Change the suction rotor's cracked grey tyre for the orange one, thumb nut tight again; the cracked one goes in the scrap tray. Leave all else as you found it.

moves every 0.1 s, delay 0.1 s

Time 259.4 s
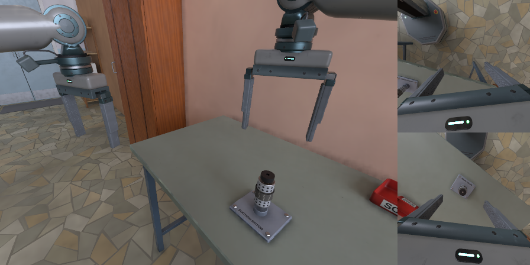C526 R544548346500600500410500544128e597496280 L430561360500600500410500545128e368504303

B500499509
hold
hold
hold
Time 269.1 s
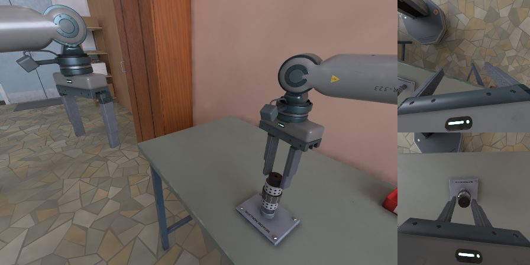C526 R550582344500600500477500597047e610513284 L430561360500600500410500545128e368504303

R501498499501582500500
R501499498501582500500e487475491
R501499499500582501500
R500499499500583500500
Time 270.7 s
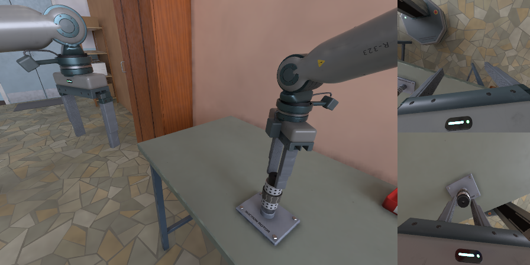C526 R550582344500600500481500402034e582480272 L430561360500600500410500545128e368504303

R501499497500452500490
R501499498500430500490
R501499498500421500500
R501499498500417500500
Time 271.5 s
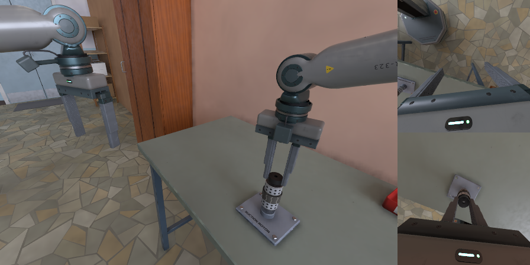C526 R550582344500600500590500457034e602498278 L430561360500600500410500545128e368504303

R501499498500416500500
R501499498500417500500
R501499498500417500500
R501499498500417500500e511528511
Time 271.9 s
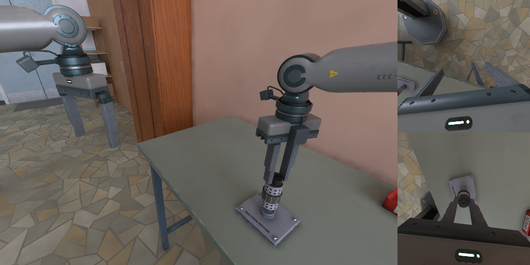C526 R550582344500600501590500545034e608507281 L430561360500600500410500545128e368504303

R501499498500417500500
R501499498500417500500
R501499498500421500500e504519508
R501499498500425500500
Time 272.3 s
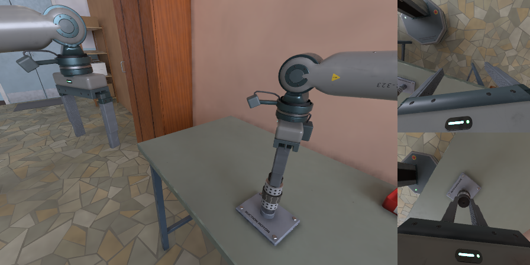C526 R550582344500600500521500598034e611514284 L430561360500600500410500545128e368504302

R501499498500426499500e502514506
R501499498500424499500
R501499498500422499500
R501499498500421500500
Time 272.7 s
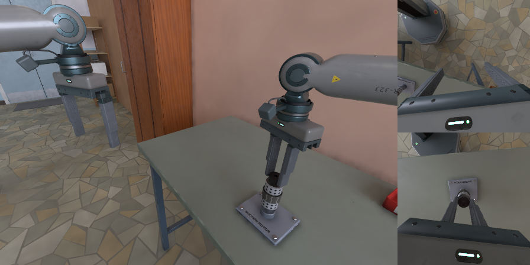C526 R550582344500600500443500582034e613519286 L430561360500600500410500545128e368504303

R501499498500421500500e502520508
R501499498500421500500
R501499498500428500500
R501499498500449500500
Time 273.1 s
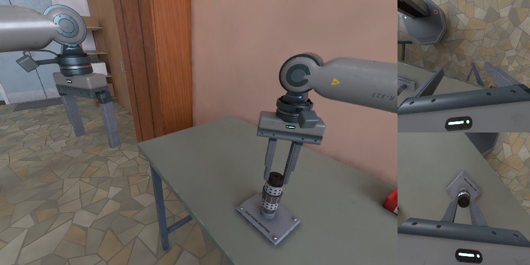C526 R550582344500600500401500511034e614525288 L430561360500600500410500545128e368504303

hold
hold
hold
hold
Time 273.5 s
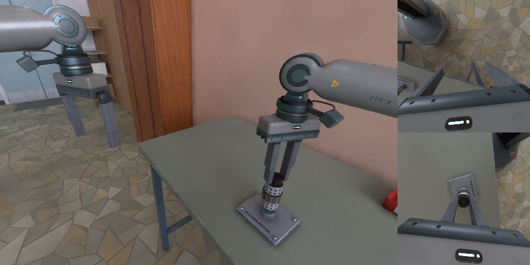C526 R550582344500600500403500477034e614527288 L430561360500600500410500545128e368504303

hold
R501499498500523500513e497486496
R501499498500547500500
R500498498500567500500
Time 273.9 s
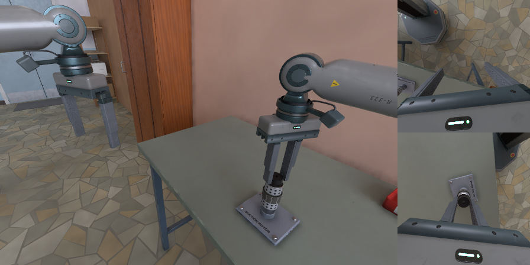C526 R550582344500600500401500487047e613524287 L430561360500600500410500545128e368504303

R500499498500575500500e495479494
R500499499500579500500
R501499499500580500500
R500499498500582500500e493478493
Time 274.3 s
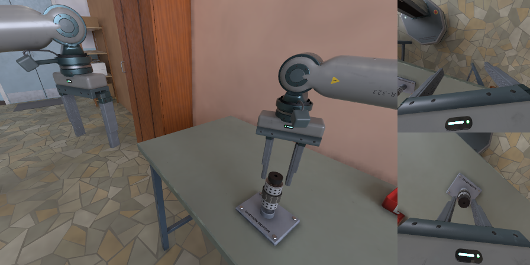C526 R550582344500600500422500562047e612518286 L430561360500600500410500545128e368504303

R500499499501582500500
R500499498501583500500
R501499498500583501500e490476492
R501499499500583501500
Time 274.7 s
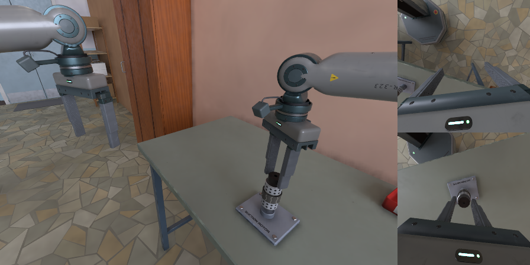C526 R550582344501600500499500600047e609510283 L430561360500600500410500545128e368504303

R501498499500583501500
R500498499501582500500e485474492
R500499499500582500500
R500499498500582500500e480472491
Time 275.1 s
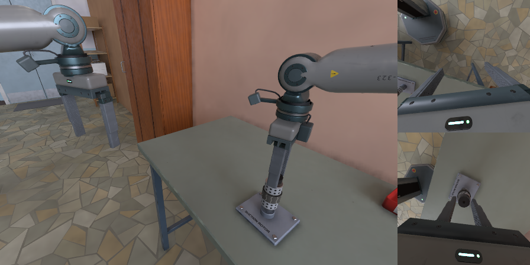C526 R550582344500600500578500563047e605502280 L430561360500600500410500545128e368504303

R501499498500583500500
R501498499500583500500
R501498499500583500500
R501499499500583500500e470472491
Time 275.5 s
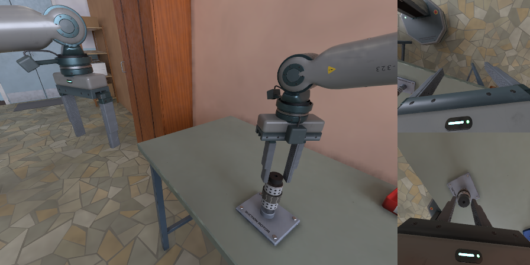C526 R550582344500600500599500490047e601495278 L430561360500600500410500545128e368504303

R501499499500582500500
R500499499500582499500
R500499499500582499500
R501499499500583499500
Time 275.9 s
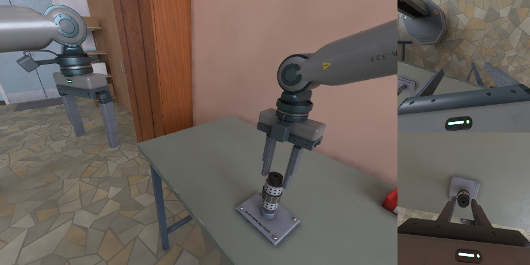C526 R550582344500600500544500410047e588484274 L430561360500600500410500545128e368504303

R501498499501580500460
R501498498501542500460e494498500
R501498498501494500461e525516507
R501498497500452500500
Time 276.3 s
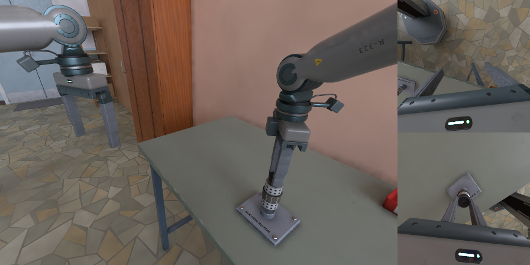C526 R550582344500600500476500403034e584481272 L430561360500600500410500545128e369504303

R501498497500430500500
R501498498500420500500
R501498498500417500500
R501498498500416500500
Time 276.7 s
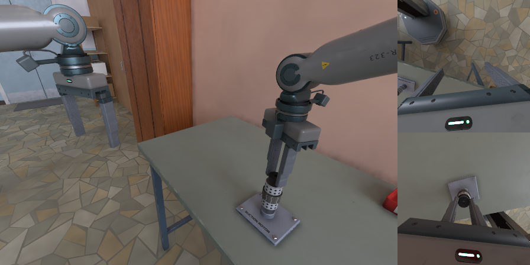C526 R550582344500600500544500410034e596490275 L430561360500600500410500544128e368504302

R501498498500416500500e527532513
R501498498500417500500
R501498498500417500500
R501498498499417500500e517530512
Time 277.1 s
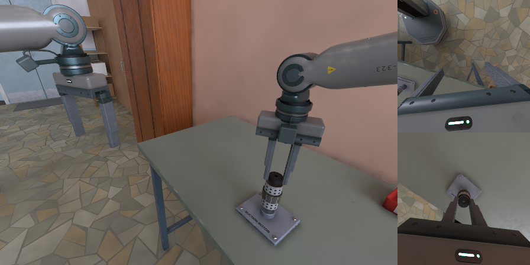C526 R550582344500600501598500479034e604500279 L430561360500600500410500545128e368504302

R501498498499417500500
R501498498500418500500
R500498498500418500500
R500498498500418500500e510526510
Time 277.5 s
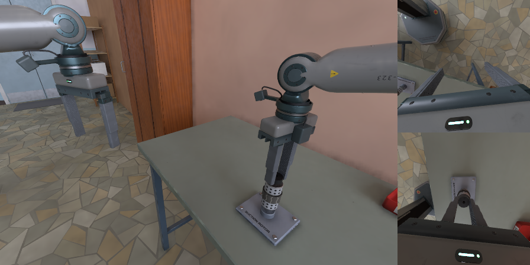C526 R550582344500600500577500564034e609508282 L430561360500600500410500545128e368504302

R500498498500417500500
R500498498500420500500e505518507
R500498498500424500500
R500498498500427500500e503515506
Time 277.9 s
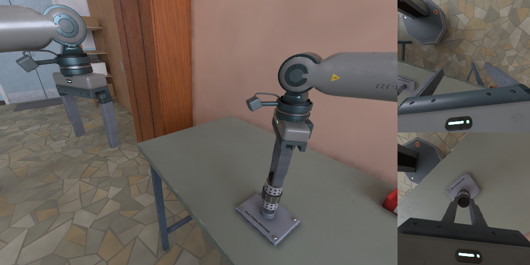C526 R550582344500600501500499600034e611515284 L430561360500600500410500545128e368504302

R500498498500426500500
R500497497500424500500
R500496497500422500500e502519508
R500496497500422500500e501518508
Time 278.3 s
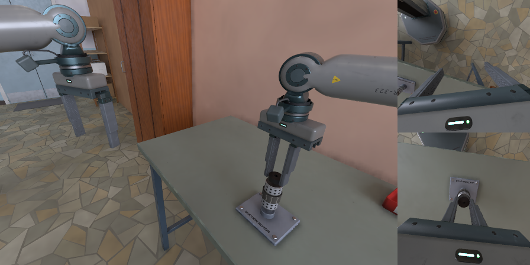C526 R550581344500600501428499569034e613521286 L430561360500600500410500545128e368504302

R500495497500421500500e501517507
R500495497500427499500e499515507
R501495497500447499500
hold
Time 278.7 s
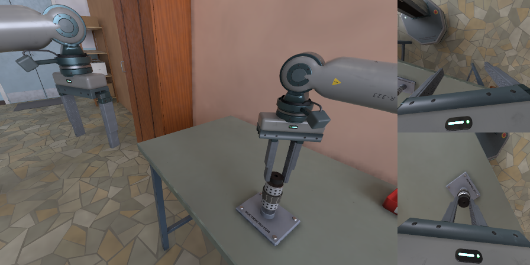C526 R550581344500600500400500494034e614526288 L430561360500600500410500545128e368504302

R501495497500487500500
hold
hold
hold
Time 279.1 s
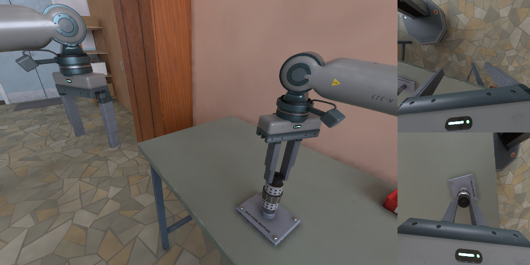C526 R550581344500600501403500477034e614526288 L430561360500600500410500545128e368504302

hold
R501497497500524500513e497487497
R501498497500548500500
R500499498500568500500
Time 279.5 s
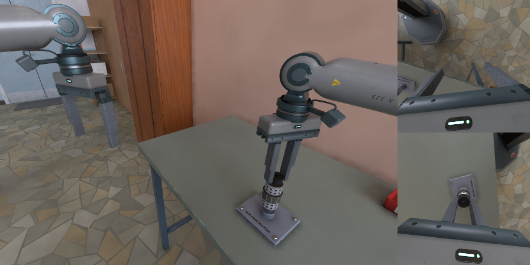C526 R550581344500600501401500487047e614523287 L430561360500600500410500545128e368504302

R500501499499575500500e494481495
R500501500500578501500
R501500499500580501500
R501499498500582501500e493478493
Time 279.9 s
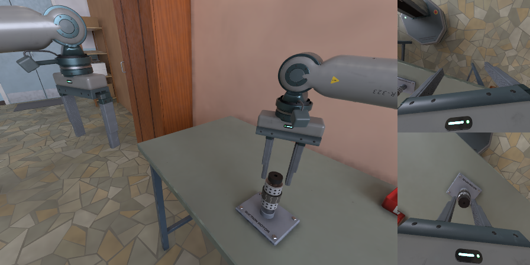C526 R550581344500600500415500553047e612519286 L430562360500600500410500545128e368504303

R501499498500583500500
R500498499500583500500
R500499499500583500500e488476493
R500499499501582500500
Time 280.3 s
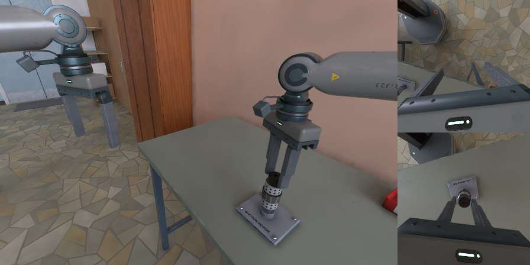C526 R550581344500600500499500600047e609510283 L430561360500600500410500545128e368504303

R501499499501582500500
R501499498501582500500e485474491
R501499498500583501500
R500498499500583500500e480472491
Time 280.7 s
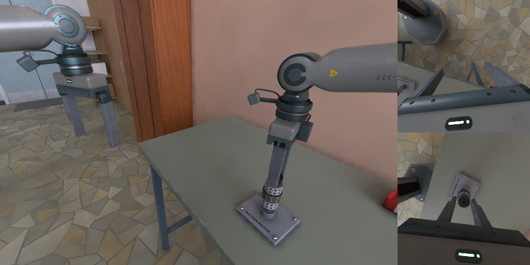C526 R550581344500600500577500563047e605501280 L430561360500600500410500545128e368504303

R500498499500583500500
R500498499500583500500
R501499499501583500500e473472490
R501499499501583500500
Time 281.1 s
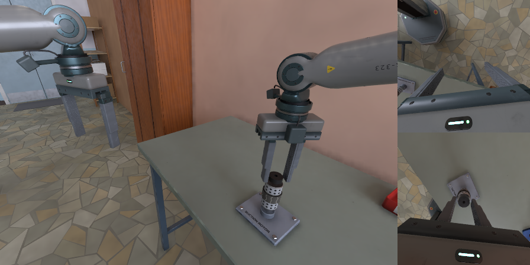C526 R550582344500600500598500478047e598493277 L430561360500600500410500545128e368504303

R501499498500582500500
R501498498500582500500
R501499499500582500500e461474492
R501499499500583500500
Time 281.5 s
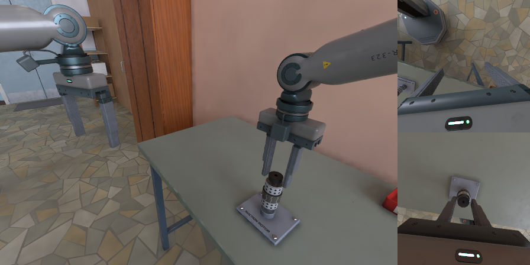C526 R550581344500600500544500410047e588484273 L430561360500600500410500545128e368504303

R500499499500579500460
R500499498500542500460e494499501
R500498497500494500490e525517508
R501498497500452500490
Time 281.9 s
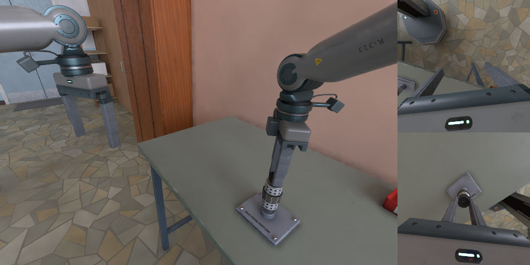C526 R550582344500600500476500403032e584481272 L430562360500600500410500545128e369504303

R501498498500430500490
R501498498500421500500
R501498498500418500500
R501498498500416500500
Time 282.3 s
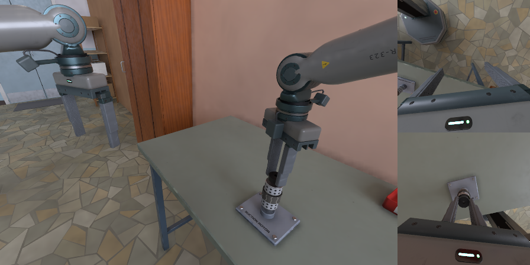C526 R550582344500600500544500410032e595490275 L430561360500600500410500544128e368504302

R501498498500416500500
R501498498500416500500e524531512
R501498498500416500500
R501498498500416500500
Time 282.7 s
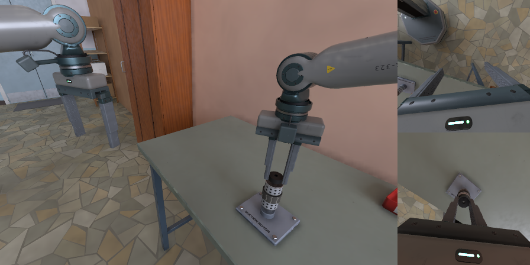C526 R550582344500600500598500479032e603499279 L430561360500600500410500545128e368504302

R501498498500417500500e517530511
R501498498500417501500
R501498498500417500500e512527510
R501498498500417500500
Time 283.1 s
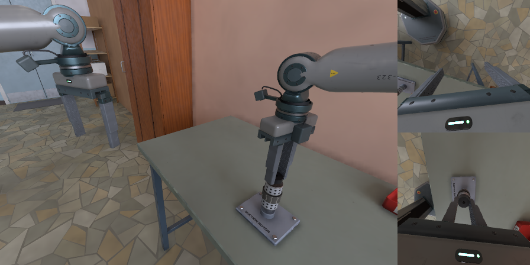C526 R550581344500600500577500563032e609508282 L430561360500600500410500545128e368504302

R501498498500417500500
R501498498500420500500e506520508
R501498498500424500500
R501498498500427500500e503514506
